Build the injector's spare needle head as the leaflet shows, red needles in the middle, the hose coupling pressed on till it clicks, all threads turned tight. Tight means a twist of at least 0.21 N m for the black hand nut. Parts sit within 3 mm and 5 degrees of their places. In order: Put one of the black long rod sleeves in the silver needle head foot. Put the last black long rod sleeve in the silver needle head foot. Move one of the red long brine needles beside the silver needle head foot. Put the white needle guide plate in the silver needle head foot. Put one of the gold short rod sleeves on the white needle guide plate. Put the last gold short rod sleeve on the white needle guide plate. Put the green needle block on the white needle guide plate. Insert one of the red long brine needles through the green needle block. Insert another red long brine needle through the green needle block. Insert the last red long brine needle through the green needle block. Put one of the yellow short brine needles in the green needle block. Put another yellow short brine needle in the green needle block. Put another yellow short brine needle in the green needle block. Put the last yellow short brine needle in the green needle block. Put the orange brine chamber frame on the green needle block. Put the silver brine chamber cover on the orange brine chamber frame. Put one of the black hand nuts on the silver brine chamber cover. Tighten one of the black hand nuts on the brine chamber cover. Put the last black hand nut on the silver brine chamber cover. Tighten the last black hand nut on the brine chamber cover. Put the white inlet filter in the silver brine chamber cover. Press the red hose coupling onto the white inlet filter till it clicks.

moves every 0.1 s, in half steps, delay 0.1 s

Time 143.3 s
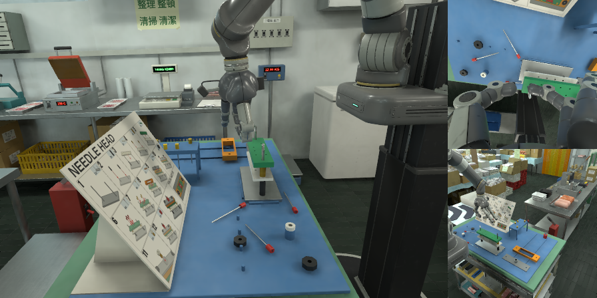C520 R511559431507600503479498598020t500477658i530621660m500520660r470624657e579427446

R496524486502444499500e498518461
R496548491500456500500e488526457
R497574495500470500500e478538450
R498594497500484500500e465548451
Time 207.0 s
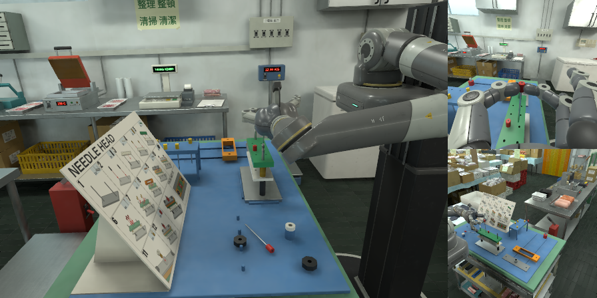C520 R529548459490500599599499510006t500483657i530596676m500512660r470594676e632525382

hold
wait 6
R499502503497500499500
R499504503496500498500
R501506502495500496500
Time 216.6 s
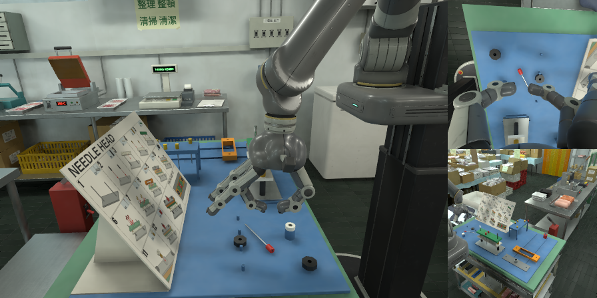C520 R523586381494600495400493496020t500477658i530624657m500520660r470625657e592444411

R501562504501462502500
R501540504500476500500e461514510
R499522503500488500500e467504515
Re482500509
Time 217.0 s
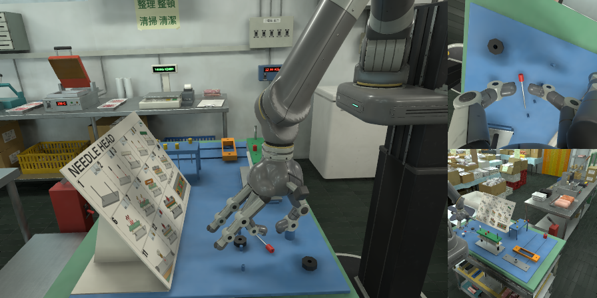C520 R523598381494600495405493471020t500477658i530624657m500520660r470625657e583451409

hold
R501500502500500500500
hold
hold
R500500500
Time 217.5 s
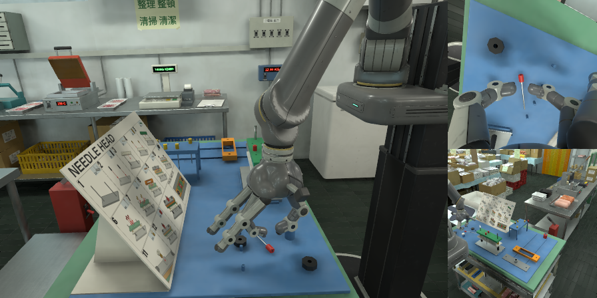C520 R523599381494600495405493470020t500477658i530624657m500520660r470625657e581451410

hold
hold
R500508500
R500520500
R499532498e477516501
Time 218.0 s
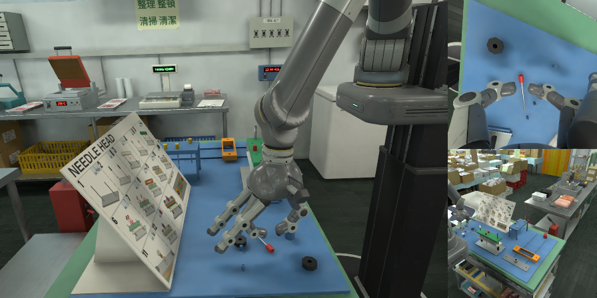C520 R523600381494600495405493470020t500477658i530624657m500520660r470625657e580451410

R498538497e471520503
R497536499498498501500e476520499
R500530500e482518498
R502520499e487512499
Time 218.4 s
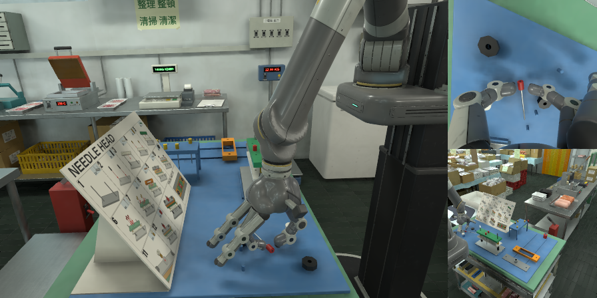C520 R523608381494600494405493469020t500477658i530624657m500520660r470625657e575456410

R498512501e493506500
R500504500e496502501
Re498500501
hold
hold
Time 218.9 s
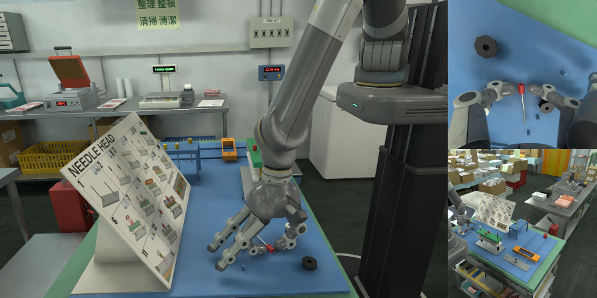C520 R523610381494600494405493469020t500477658i530624657m500520660r470625657e573457409

Rt500504500m500496500
Rt500505500m500495500
Rm500495500
Rt500504500m500495500
Rt500503500m500495500
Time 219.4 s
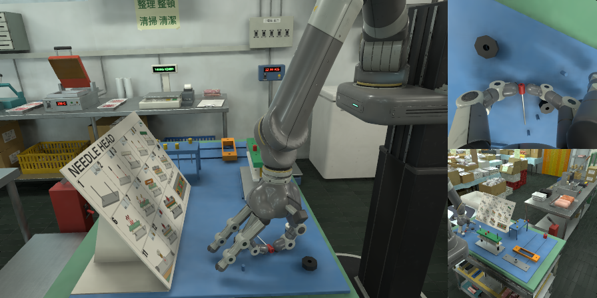C520 R523610381494600494405493469012t500481658i530624657m500516660r470625657e573457409

Rt500500501m500499500
Rt500500499i500499501m500498498r500499501
Rt500502498i500495504m500495497r500493506
Ri500493506m500494497
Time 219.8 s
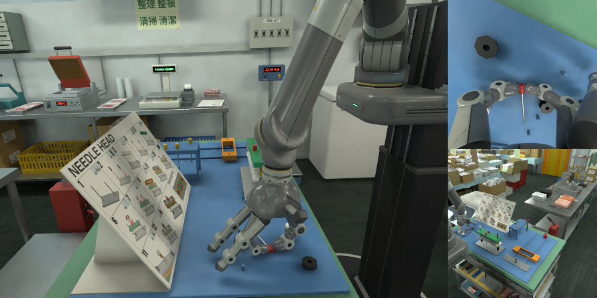C520 R523610381494600494405493469009t500482658i530624657m500514660r470625657e573457409

Rt500504498i500492506m500494497r500492506
Ri500492506r500492506
Ri500492506r500492506
Ri500492505r500492505
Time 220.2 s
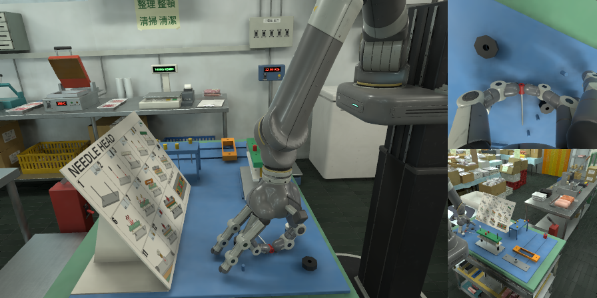C520 R523610381494600494405493469007t500483657i530616664m500512659r470615664e573458409

Ri500492505m500494498r500492505
R498496501t500504498i500492505r500492505
R501490502t500503499i500493504m500496499r500492505
R501472502500504500500r500495503
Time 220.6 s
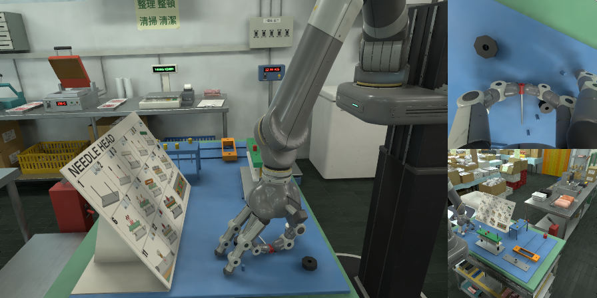C520 R523610381494600494405492469006t500483657i530606670m500512660r470607670e573457410

R500450500500510500500i500500501r500499500
R500426500502526499500t500503499i500502499m500495498r500502498
R501412502502544499500
R501410502502562499500i500502499r500503499
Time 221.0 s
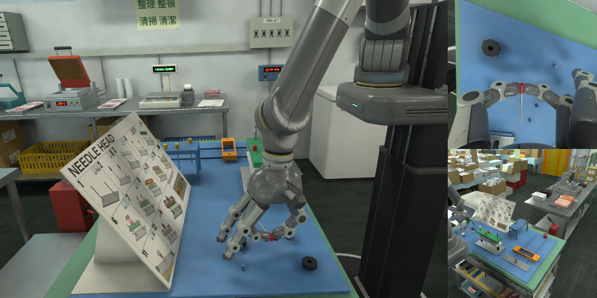C520 R523599381494600495403493479006t500483657i530604672m500512660r470603672e579451411

R500414507502572499500
R499422510499576498500
R501430512499576498500
R500438514502578499500r500501499
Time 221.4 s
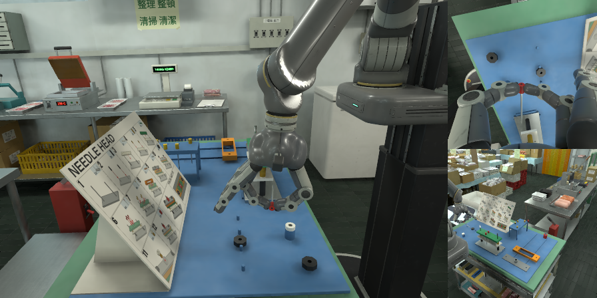C520 R523581382492600498405493529006t500483658i530606671m500512660r470606671e592442412

R499444517502578499500
R501448519502576499500
R499450524502576499500
R501452526499576498500
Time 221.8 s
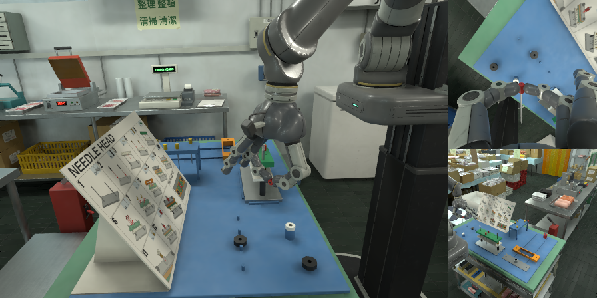C520 R523568386493600502437494578006t500483658i530606671m500512660r470607670e601438413

R502454528499576498500
R501456531502576499500
R501460531502576499500
R501462533500576500500
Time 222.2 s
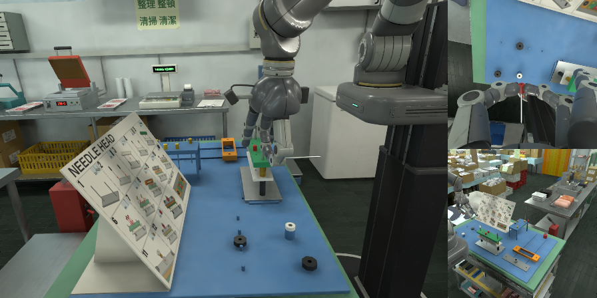C520 R524557392496600504491495599006t500483658i530606671m500512660r470607670e606436415

R502464535500576500500
R500466536500576500500e514498500
R500468536500576500500e513500498
R503470537502574499500
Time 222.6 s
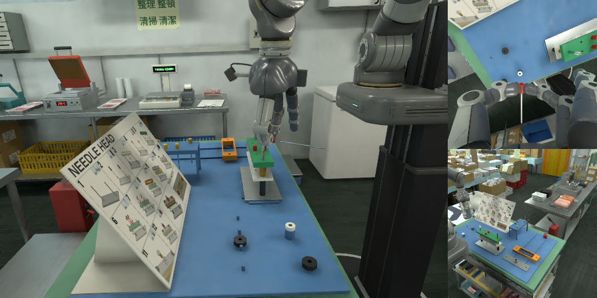C520 R524549400499600505548496588006t500483658i530606671m500512660r470607670e610434416

R502472539502574499500
R501472540503576501500
R502474539503576501500
R502476539503576501500
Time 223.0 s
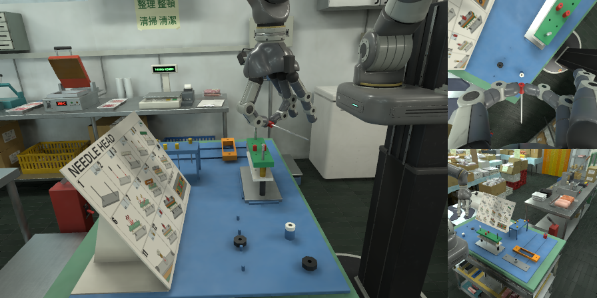C520 R524543408502600506588496547006t500483658i530606671m500512660r470607670e612433417

R502478539506576501500
R501480540507576500500
R502484539506574498500
R501486538508574497500
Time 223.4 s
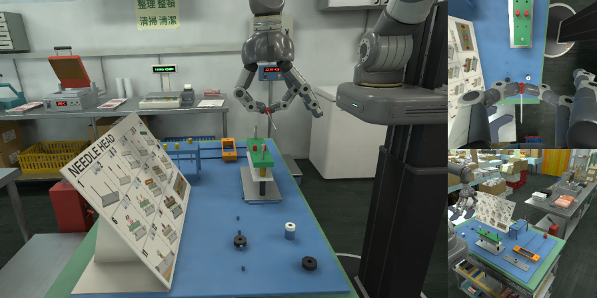C520 R525538417504600507599496490006t500483658i530606671m500512660r470607670e614434416

R501486540509576496500
R501488540508576494500
R501490540509574492500
R499492542509574489500
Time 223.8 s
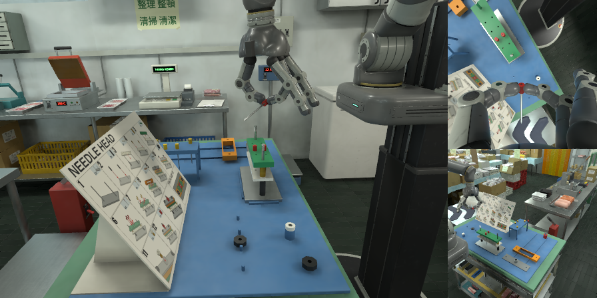C520 R526535426511599508577496437006t500483658i530606671m500512660r470607670e612436414

R500494543507574486500
R500496543508574483500
R500496543506574479500
R500498543502572477500
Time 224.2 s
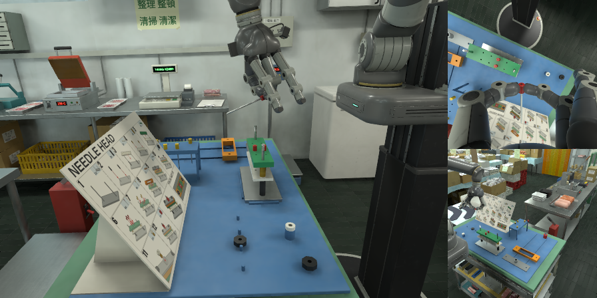C520 R526533435525597504530496405006t500483658i530606671m500512660r470607670e602437414

R498502544499570474500
R498502544494568470500
R500504543491568468500
R502506542488566467500
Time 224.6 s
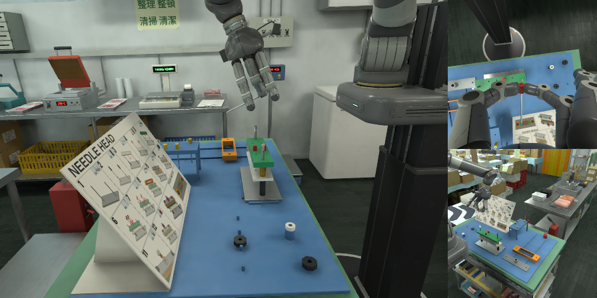C520 R526533444541590486476495403006t500483658i530606671m500512660r470607670e585437422

R502508542483562468500e422504564
R503510541478558471500e424512563
R504514538474554472500e430510571
R504516538469552475500e434508585
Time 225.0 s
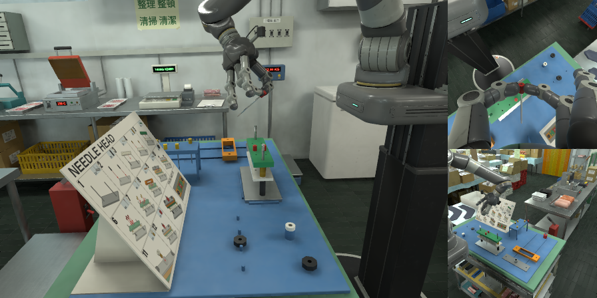C520 R527535452547575454433496426006t500483658i530606671m500512660r470607670e568438436

R504516538466550477500e439510592
R505518535464548478500
R506522530462544482500
R506526530461542485500
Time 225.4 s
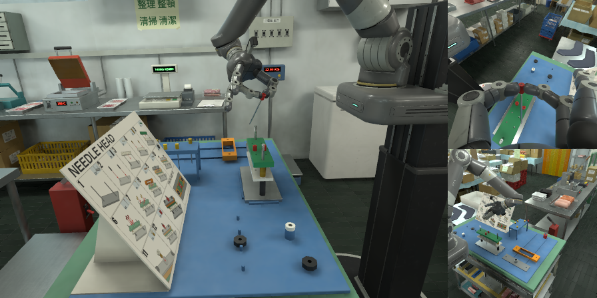C520 R527538459535552422410496458006t500483658i530606671m500512660r470607670e554440456

R507530529461542488500
R507532524457540490500
R504530521461536492500
R505526518468530495500e480542607
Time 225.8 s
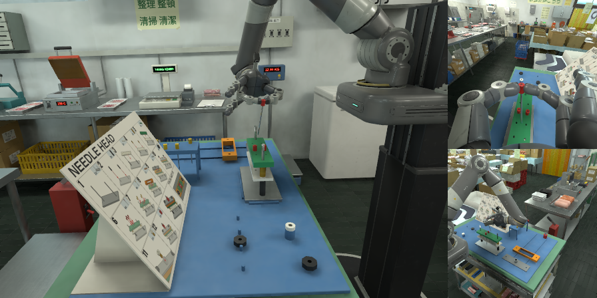C520 R528543465511521403401497488006t500483658i530606671m500512660r470607670e544448479

R506520513474522498500e495530593
R503512508484514498500e501522562
R501506504492508498500e501510531
hold
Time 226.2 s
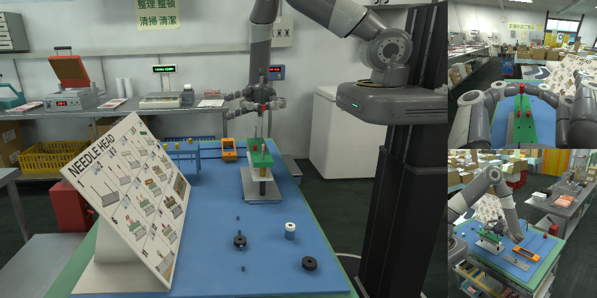C520 R528547468494501400400499506006t500483658i530606671m500512660r470607670e541456499

hold
hold
hold
hold
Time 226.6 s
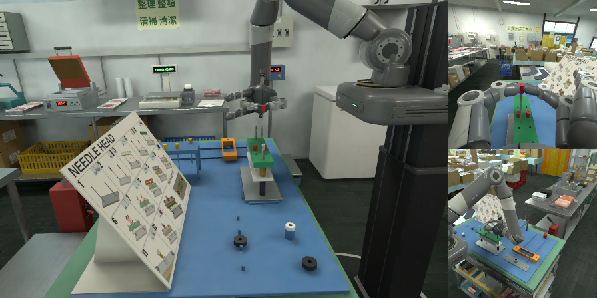C520 R528547468492500400400500508006t500483658i530606671m500512660r470607670e541456500

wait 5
R500502500501500497500
R500506500501498494500e502498511
R500506500501498494500e504498514
R501506502501500494500e505498511
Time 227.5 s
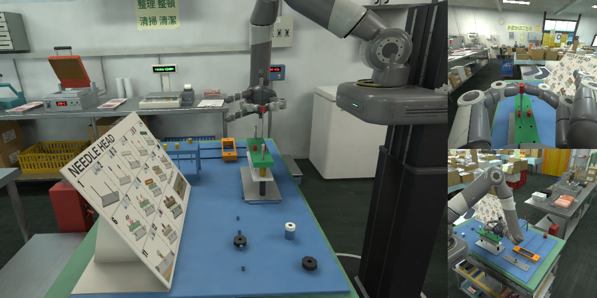C520 R528548468493501400400503507006t500483658i530606671m500512660r470607670e542456501

R502504499
hold
hold
hold
hold
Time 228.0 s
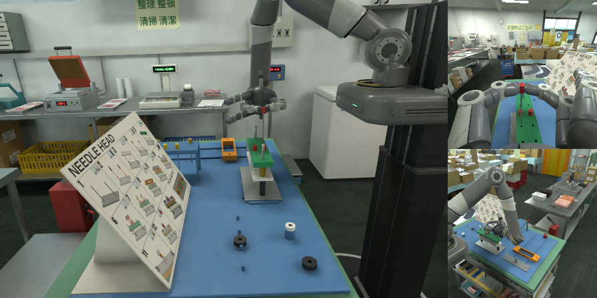C520 R529549468493501400400505507006t500483658i530606671m500512660r470607670e542456502

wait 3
R500502500
R500504500
R500506500
R498508501
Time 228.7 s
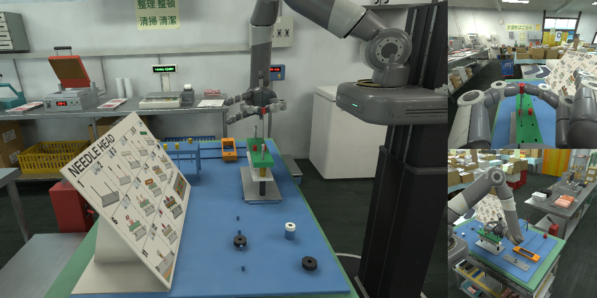C520 R529550468493501400400505507006t500483658i530606671m500512660r470607670e542456502

R500508500
R500506500
R500506500
hold
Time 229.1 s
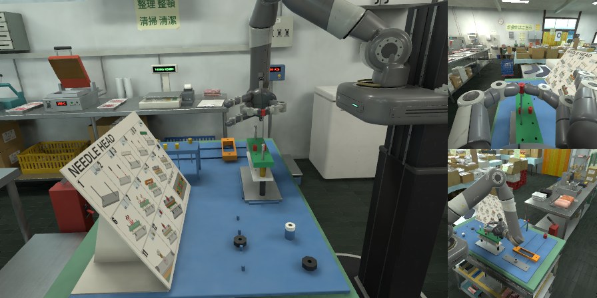C520 R528551468493501400400505507006t500483658i530606671m500512660r470607670e541458502

hold
hold
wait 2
R500508500
R500520500
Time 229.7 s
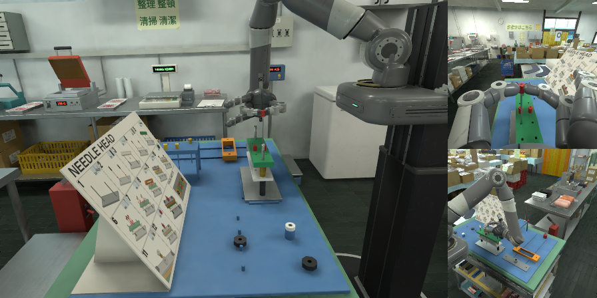C520 R528552468493501400400505507006t500483658i530606671m500512660r470607670e541458503

R500536500
R500550500503500501500
R500552500512500499500
R502546499521500498500e480514453
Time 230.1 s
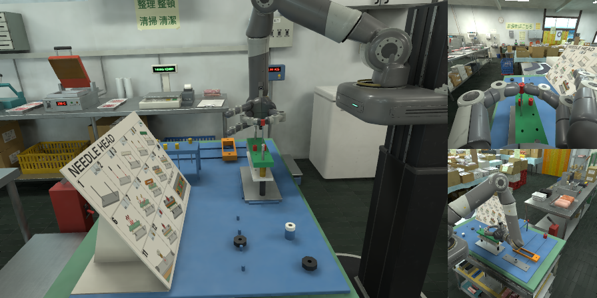C520 R528561468493503400400504507006t500483658i530606671m500512660r470607670e537465503

R502534499537498497500
R501524497551498497500
R501516497557498498500t500504499m500494497r500498501
R502516499557496495500t500504498i500498501r500496502e535432387
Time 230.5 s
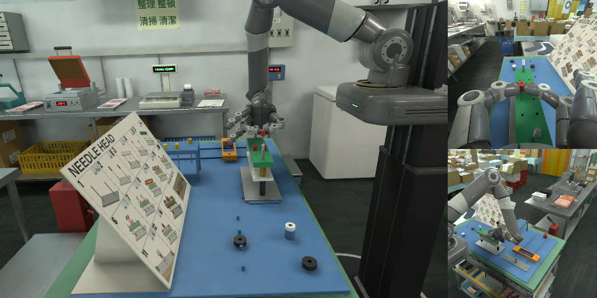C520 R529568468494532405400504508006t500483658i530606671m500512660r470607670e535462488

R500516500557496495500t500505498i500497502m500493496r500494503e555422410
R500516500557496495500i500495502r500493504e567420424
R500518500551498497500i500495502r500493504e561440423
R499518498542498498500
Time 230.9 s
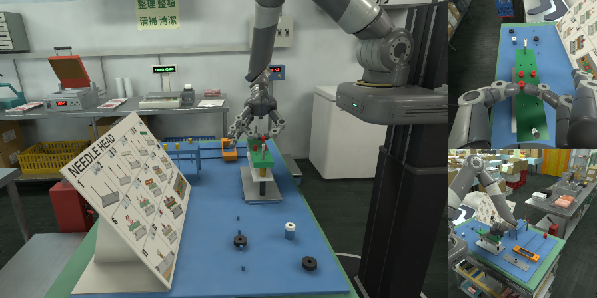C520 R529573468497567426400504507005t500483658i530601673m500512660r470600674e545447468

R499516498525498498500i500495502r500496502
R500510500511498498500
R501506502
hold
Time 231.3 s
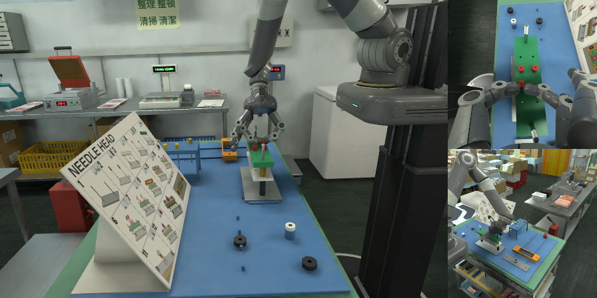C520 R529576469499578437400505507005t500483658i530596675m500512660r470596676e551443457

hold
hold
Rt500503498i500499501m500494497
Rt500501499i500499500m500498499
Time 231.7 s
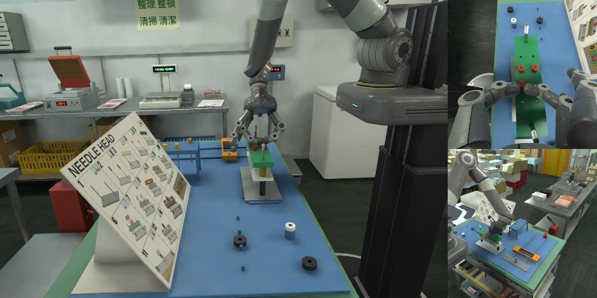C520 R529576468499578437400505507005t500483658i530596675m500512660r470595676e551443457

Rt500499500i500500499m500501500
Rt500498500i500501500m500502500
Rt500496500i500501500m500504500
Rt500494500i500506498m500507500r500505497
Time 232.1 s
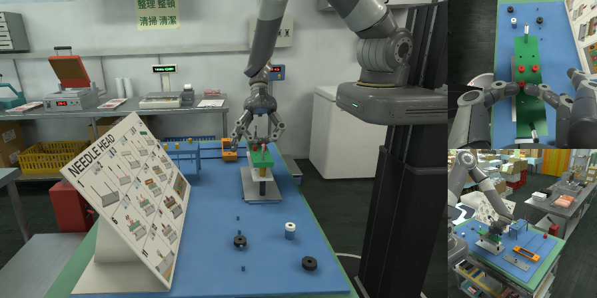C520 R529576468499578437400505507008t500482658i530596675m500513660r470595676e551443457

Rt500496500i500515491r500517491
Ri500517490r500519489
Ri500516490r500516489
Ri500512492r500511492
